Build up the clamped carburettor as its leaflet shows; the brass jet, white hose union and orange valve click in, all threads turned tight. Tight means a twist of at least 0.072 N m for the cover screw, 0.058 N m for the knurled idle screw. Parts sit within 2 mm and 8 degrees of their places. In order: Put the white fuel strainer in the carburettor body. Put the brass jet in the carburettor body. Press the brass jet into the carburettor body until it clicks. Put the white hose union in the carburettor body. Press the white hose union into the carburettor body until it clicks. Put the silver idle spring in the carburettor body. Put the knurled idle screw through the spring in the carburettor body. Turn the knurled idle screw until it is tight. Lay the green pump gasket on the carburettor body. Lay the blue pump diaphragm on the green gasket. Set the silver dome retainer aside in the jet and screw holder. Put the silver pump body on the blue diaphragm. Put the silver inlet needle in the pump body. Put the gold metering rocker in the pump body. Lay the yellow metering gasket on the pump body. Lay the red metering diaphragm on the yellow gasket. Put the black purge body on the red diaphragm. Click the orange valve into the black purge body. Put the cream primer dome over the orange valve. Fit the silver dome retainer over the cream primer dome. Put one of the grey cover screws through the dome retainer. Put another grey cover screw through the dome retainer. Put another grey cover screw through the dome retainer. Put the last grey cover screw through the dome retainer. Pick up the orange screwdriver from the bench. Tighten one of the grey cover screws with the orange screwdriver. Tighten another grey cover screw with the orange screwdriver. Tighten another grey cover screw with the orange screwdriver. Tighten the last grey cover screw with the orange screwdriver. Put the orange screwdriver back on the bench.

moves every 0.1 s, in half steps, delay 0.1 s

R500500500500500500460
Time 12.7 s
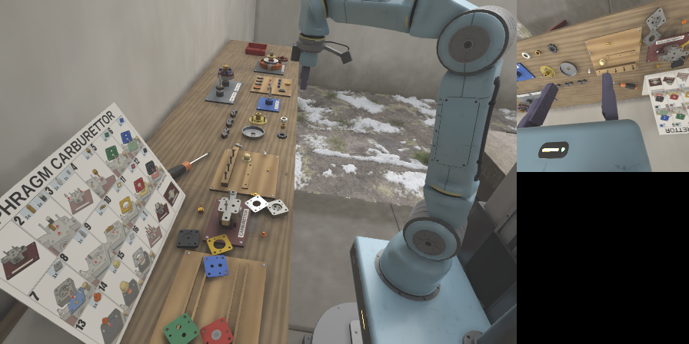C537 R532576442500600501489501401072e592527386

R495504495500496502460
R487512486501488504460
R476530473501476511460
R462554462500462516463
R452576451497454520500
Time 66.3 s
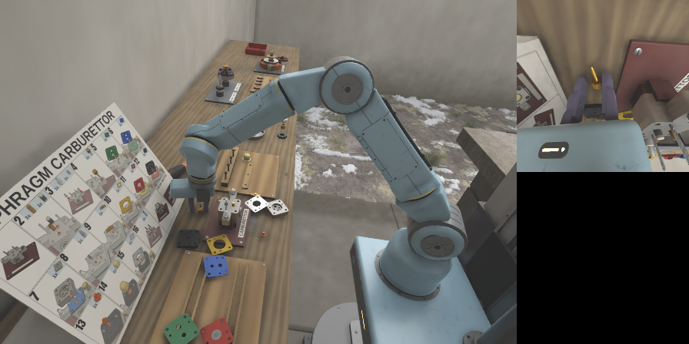C537 R472646392500600501598500518024e543553392

hold
R500500500
hold
hold
R500500500500500500495
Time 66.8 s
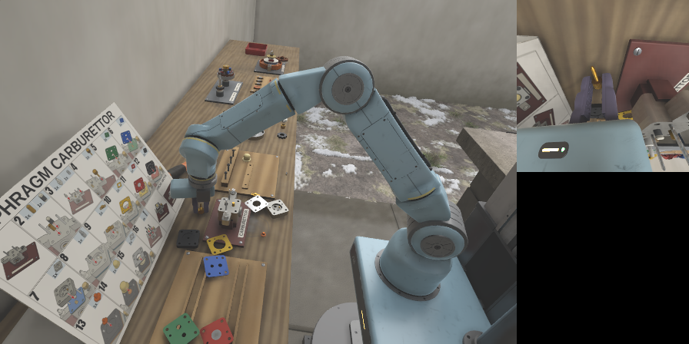C537 R472646392500600501598500518015e543553392

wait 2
R500484500
R500464500
R500438500
R502422499
R505416495
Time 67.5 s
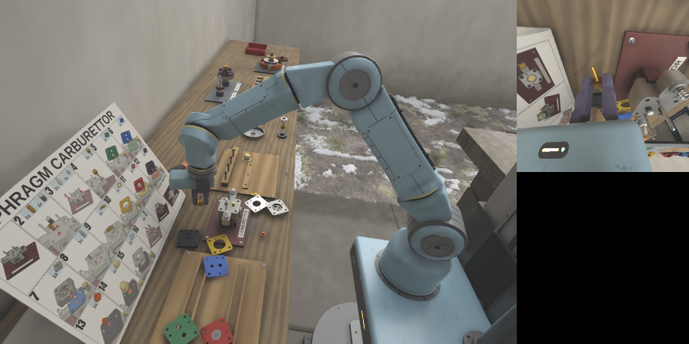C537 R472637392500600501598500518015e546551391

R513426491
R526448478
R543464461
R559478447
R569486437
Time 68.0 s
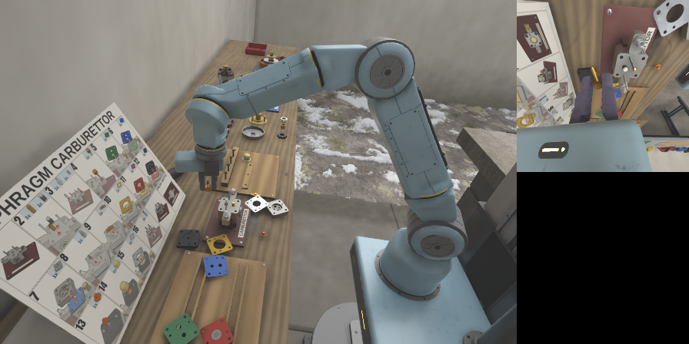C537 R480621386500600501598500518015e555542387

R577488431
R577490432
R576490436
R568492441
R556506450
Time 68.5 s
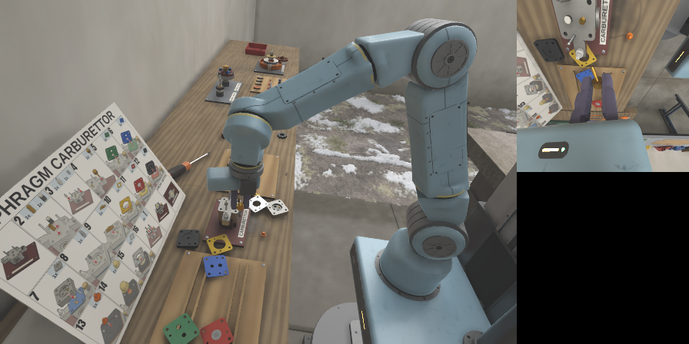C537 R500618368499600501598500518015e572532378

R540522465
R521548481
R508570492
R502588499
R500592500
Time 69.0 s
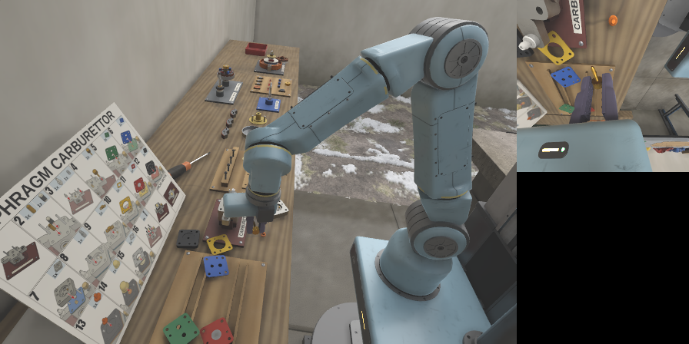C537 R507630361500600500598500518015e574531376

R500574500
R498556500
R500532500
R500516500
R500506500
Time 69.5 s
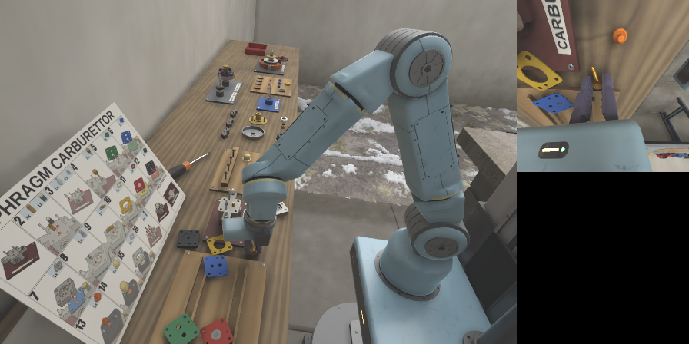C537 R507646361500600500598500518015e563536377

R500502500
hold
hold
R500502500502500500510
R500502500502500500508
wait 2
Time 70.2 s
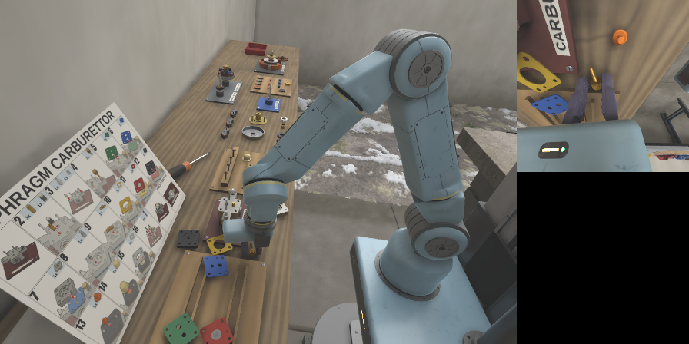C537 R507646361499600501598500518023e563536376

hold
R502498500
hold
hold
hold
